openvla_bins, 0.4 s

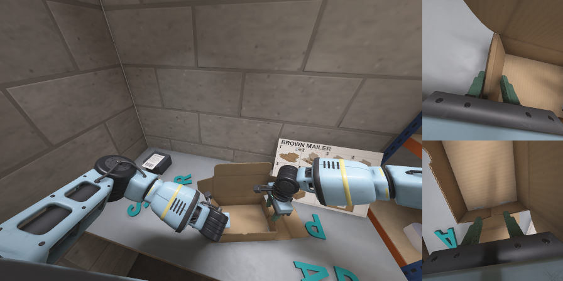R 251 295 586, -1 81 59, -6 -59 81, 48. L 14 330 599, 4 42 91, 100 -4 -2, 36. Base. Camera 660, 0 -81 -58

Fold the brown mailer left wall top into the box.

127 122 124 128 128 128 112 120 133 130 145 120 132 40 128 128 128
